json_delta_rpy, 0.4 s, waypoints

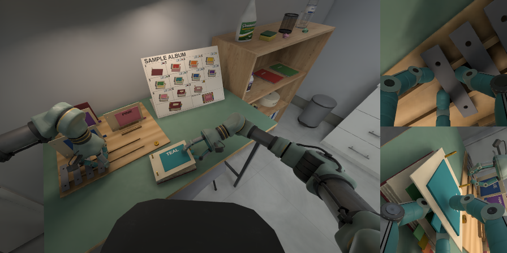R 442 40 46, -40 85 -33, 67 52 53, 17, tips 0 -17 147, 15 8 147, -14 7 146. L 395 374 25, 0 0 -100, -50 86 0, 29, tips 0 25 147, 19 -11 147, -18 -12 147. Base. Camera 106 6 558, 68 4 -73, 5 -100 0

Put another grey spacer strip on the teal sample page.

{"right": {"position": {"x": 1.5, "y": -3.1, "z": -0.4}, "thumb": {"thumb_x": 0.0, "thumb_y": -0.1, "thumb_z": 0.2}, "index": {"index_x": -1.0, "index_y": 0.0, "index_z": -0.4}, "middle": {"middle_x": 0.3, "middle_y": 0.9, "middle_z": 0.3}}, "left": {"position": {"x": 0.0, "y": 0.0, "z": -0.1}, "grip": 0.10, "thumb": {"thumb_x": 0.0, "thumb_y": -5.3, "thumb_z": -1.2}, "index": {"index_x": -2.3, "index_y": 3.2, "index_z": -1.3}, "middle": {"middle_x": 2.3, "middle_y": 4.6, "middle_z": -2.1}}, "base": {"forward": -0.1, "left": 0.0, "turn_left": 0.0}}
